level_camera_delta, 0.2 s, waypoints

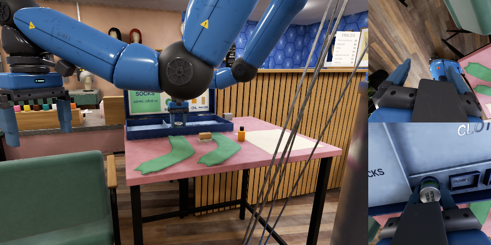R -29 270 999, 0 100 0, 96 0 28, 48. L -298 128 418, 0 100 0, 47 0 88, 94. Base. Camera 309, 0 25 97, 100 0 0

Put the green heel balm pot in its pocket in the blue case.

R500500500500500500515 L500500500 B500500500
